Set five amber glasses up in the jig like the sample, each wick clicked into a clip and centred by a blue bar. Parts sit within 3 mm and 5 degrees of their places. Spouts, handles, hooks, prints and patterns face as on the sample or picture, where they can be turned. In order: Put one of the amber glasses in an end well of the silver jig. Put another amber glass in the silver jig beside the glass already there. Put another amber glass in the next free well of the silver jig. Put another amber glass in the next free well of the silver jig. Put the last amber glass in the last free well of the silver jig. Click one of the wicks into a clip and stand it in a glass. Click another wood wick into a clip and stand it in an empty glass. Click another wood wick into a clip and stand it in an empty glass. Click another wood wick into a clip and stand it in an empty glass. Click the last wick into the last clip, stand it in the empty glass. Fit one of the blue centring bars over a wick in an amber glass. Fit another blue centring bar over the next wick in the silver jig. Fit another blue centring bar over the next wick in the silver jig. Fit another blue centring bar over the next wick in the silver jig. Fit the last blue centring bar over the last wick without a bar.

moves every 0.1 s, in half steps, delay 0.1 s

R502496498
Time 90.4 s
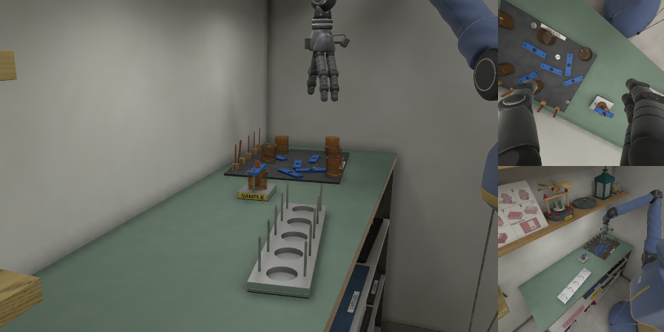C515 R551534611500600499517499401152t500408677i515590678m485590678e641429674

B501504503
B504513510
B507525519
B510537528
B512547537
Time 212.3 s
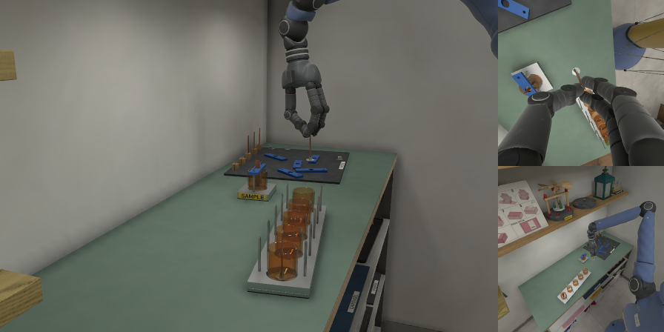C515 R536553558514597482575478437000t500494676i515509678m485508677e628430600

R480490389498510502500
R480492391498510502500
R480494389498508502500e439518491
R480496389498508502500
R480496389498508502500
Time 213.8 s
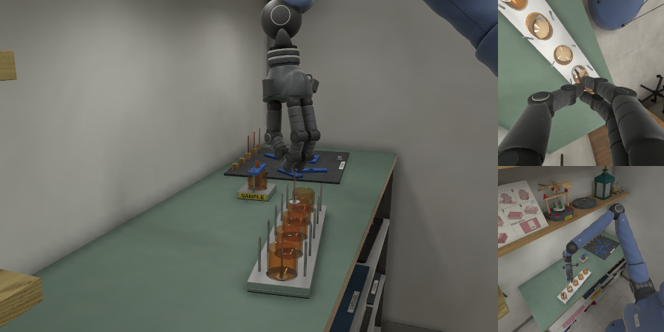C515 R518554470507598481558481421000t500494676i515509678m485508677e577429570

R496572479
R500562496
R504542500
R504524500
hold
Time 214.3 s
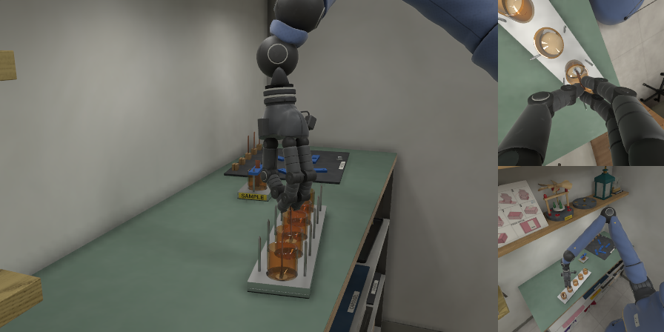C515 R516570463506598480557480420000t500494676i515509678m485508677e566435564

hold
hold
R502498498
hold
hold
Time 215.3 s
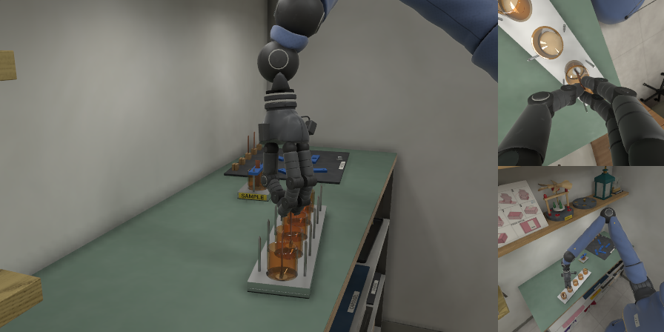C515 R516572463506598480557480420000t500494676i515509678m485508677e566436564

R500514502498502504500
R502518502498502504500
R502518500
R502516498500500502500
R502512498500500502500
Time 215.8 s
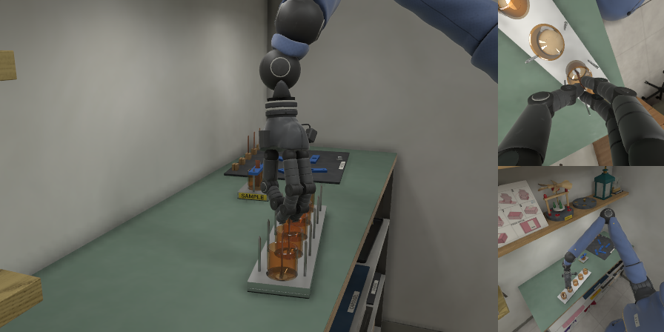C515 R516576464504598479556480420000t500494676i515509678m485508677e565438565

hold
hold
hold
Rt500499500i500501500m500501500
Rt500497500i500503500m500502500
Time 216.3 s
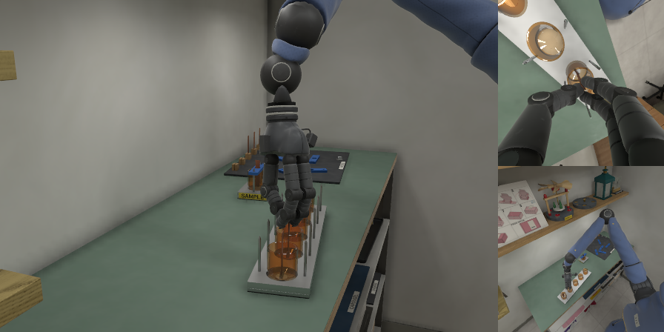C515 R516578464503598478557480420000t500494675i515509677m485508677e564439565

Rt500496500i500504500m500504500
Rt500496500i500504500m500503500
Rt500495500
Rt500496501i500500501m500501501
Rt500496501m500501501
hold
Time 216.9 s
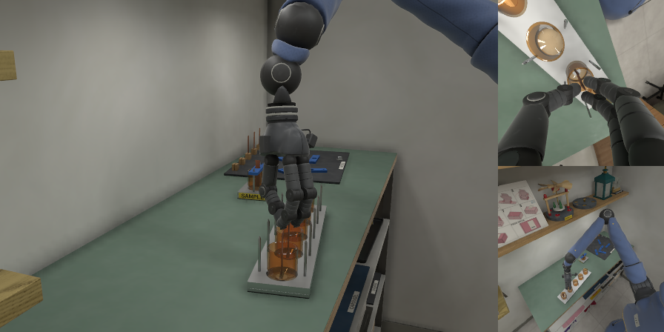C515 R516578464503598478557480420003t500487676i515513678m485512678e564439565

Rm500501500
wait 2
R502488500
R502474502
R503454508
R502442520t500496500i500504500m500504500
R500456554502502502500
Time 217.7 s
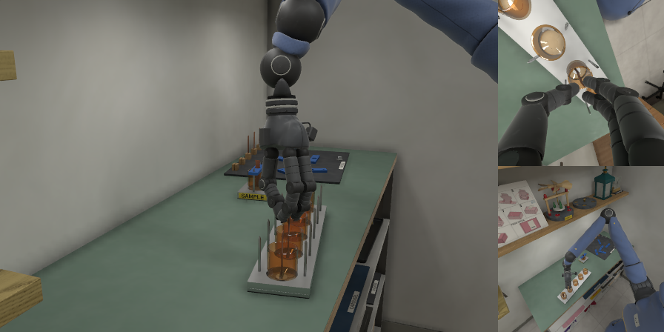C515 R516573465503598478557480420004t500486676i515513678m485513678e567437567

R498480590502502504500
R499496606502502504500
R496498610504502504500i500501500
R497498606506502505500e554520562
R499496606505502507500e560518561
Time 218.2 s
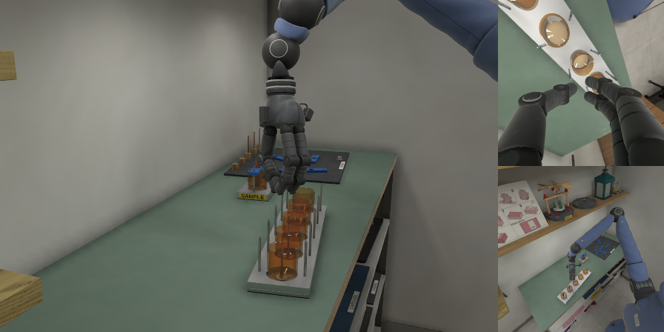C515 R515568487500598479556482419012t500482676i515517678m485517678e581442585

R498496608505502507500e562518557
R498498610506502505500e561516551
R496498610506504505500e560510543
R496496608506504505500e561500535
R496496608504502504500e559494527
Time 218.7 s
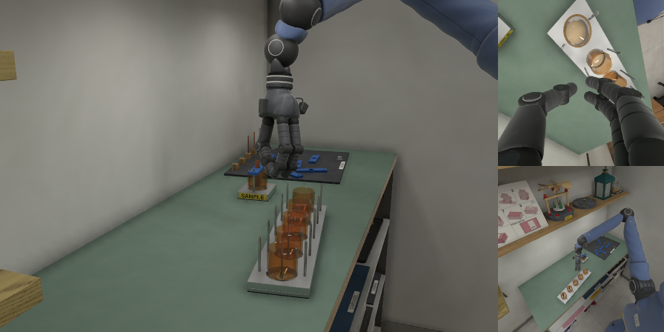C515 R514568513495598481555487418012t500482676i515517678m485517678e598447601

R498496608504502504500
R498496608506502505500
R496498608505502507500
R497498606505504507500
R496496608
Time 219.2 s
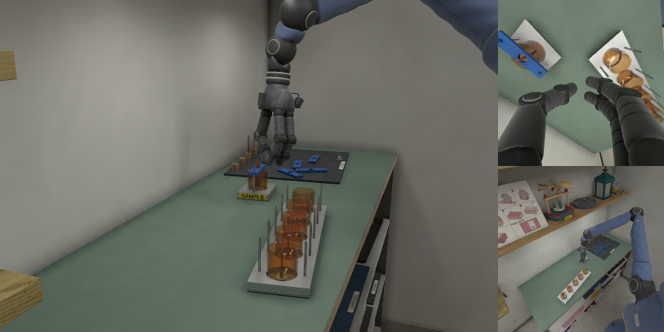C515 R512568546490598483554491416012t500482676i515517678m485517678e615445607

R498496608504502504500
R499496606503502506500e534488502
R498496608505504507500e530490501
R499496606506504505500e522496502
R497496606504502504500e517502506
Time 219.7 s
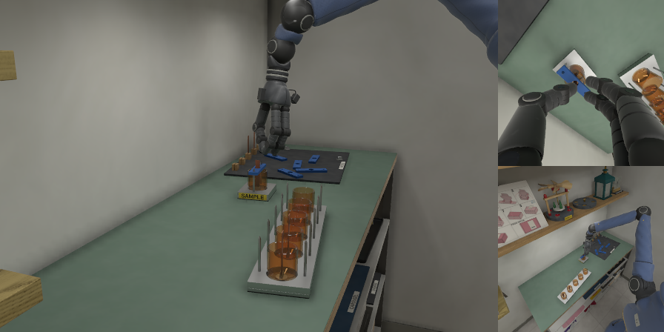C515 R511567575485598486552496415012t500482676i515517678m485517678e626441609

R497496606503502506500e515502506
R497496606503502506500
R498496608504502504500
R499498606504504504500
R497498606505504507500
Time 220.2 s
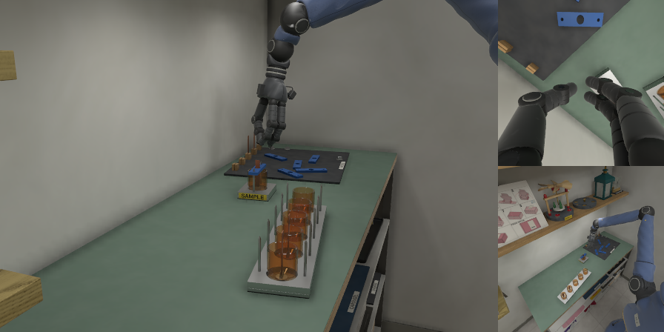C515 R509567605481597488551499414012t500482676i515517678m485517678e631441610

R497496606505502507500
R497496606504502504500
R497496604504502504500
R497498606503504506500
R496496608505504507500
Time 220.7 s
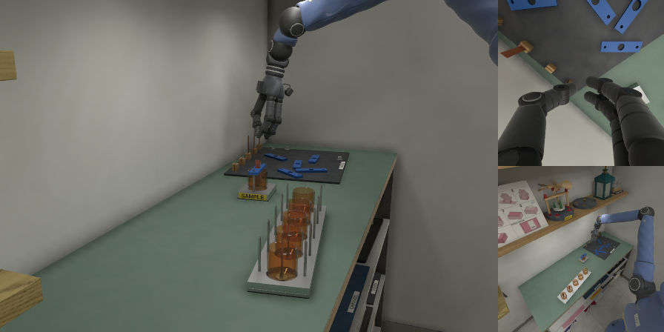C515 R508567634477597491549503413012t500482676i515517678m485517678e632444611

R495496606505502507500
R488500597504502504500
R481506584504502504500
R469512561
R464514538
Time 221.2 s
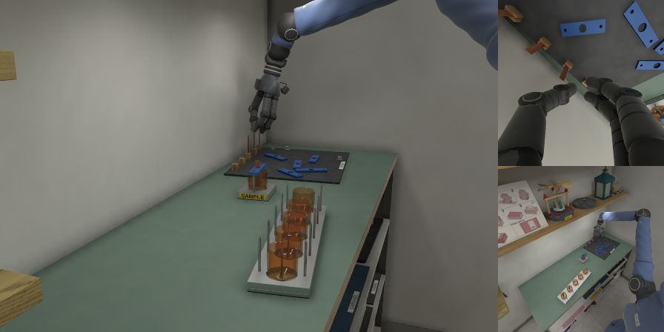C515 R505568662472596493547507412012t500482676i515517678m485517678e626450614

R468512519
R479506506
hold
hold
hold
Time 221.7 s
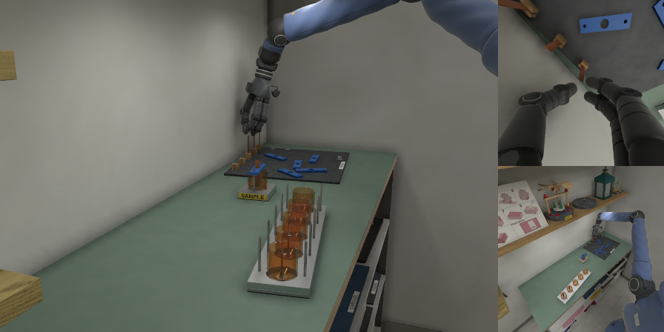C515 R498571668472596494547508412012t500482676i515517678m485517678e618454614

hold
hold
hold
hold
R498504500500502500500
R496514502
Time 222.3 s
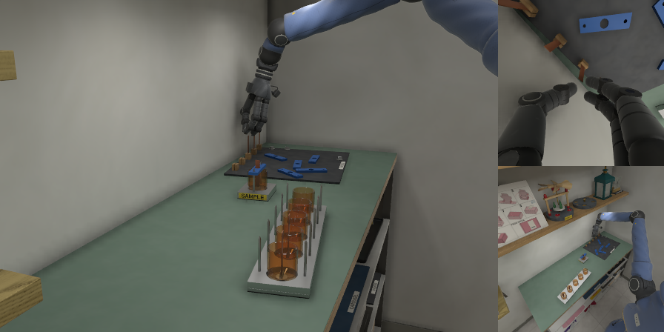C515 R498571667472596495546509412012t500482676i515517678m485517678e618454614

R496522500
R498524500
R500520498
R502514498
hold
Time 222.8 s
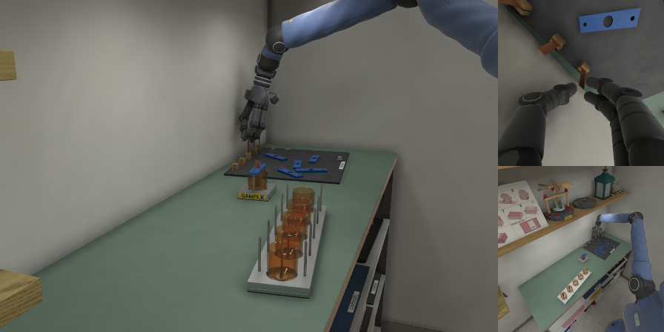C515 R497578668472596495546508412012t500482676i515517678m485517678e616458615

hold
hold
Rt500504500i500495500m500495500
hold
Rt500504500i500494500m500495500
Rt500504500i500494500m500495500
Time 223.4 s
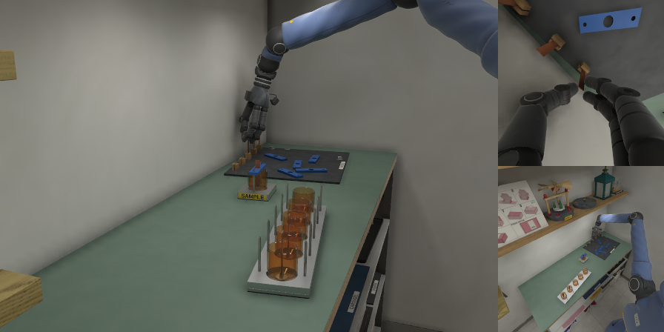C515 R497578668472596495546508412006t500485676i515514678m485514678e616458616

Rt500504500i500494500m500495500
Rt500504501m500495500
Rt500501500i500498499m500499499
Rt500502499i500497499m500498499
hold
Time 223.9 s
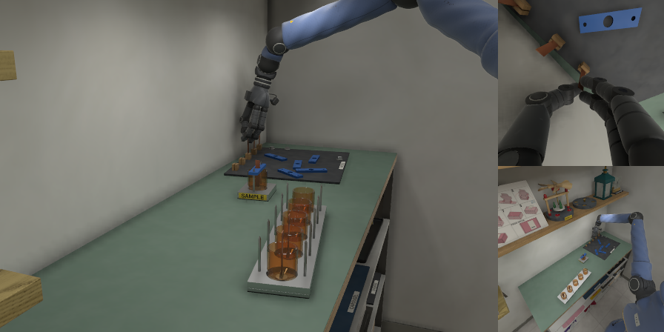C515 R497578668472596495546508412000t500489677i515508679m485507678e616458616

Rt500503499i500496499m500498500
Rm500498500
R502492498
R502482498
R504466498
